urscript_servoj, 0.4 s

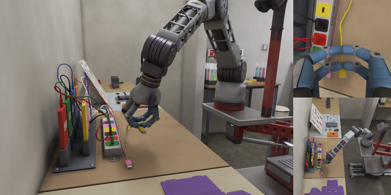R joints -38 46 77 -24 59 -140, 890 343 80, 22 -27 -94, -97 -21 -16, 0, tips 18 -6 131, 18 5 132, -18 8 130, -18 -8 129. Torso joints 336. Base. Camera 1009 976 310, -23 -95 -21, -97 23 0
servoj([-0.6591, 0.7979, 1.3390, -0.4111, 1.0379, -2.4499])
rq_move(255)
set_thumb([0.018, -0.006, 0.131])
set_index([0.018, 0.005, 0.132])
set_middle([-0.018, 0.008, 0.130])
set_ring([-0.018, -0.008, 0.129])
set_torso([0.336])
set_base([0.000, 0.000, 0.0000])

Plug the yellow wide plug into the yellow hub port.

servoj([-0.7484, 0.6676, 1.7126, -1.2434, 0.9338, -2.1345])
set_thumb([0.018, -0.001, 0.128])
set_index([0.018, -0.004, 0.127])
set_middle([-0.018, 0.004, 0.127])
set_ring([-0.018, -0.004, 0.127])
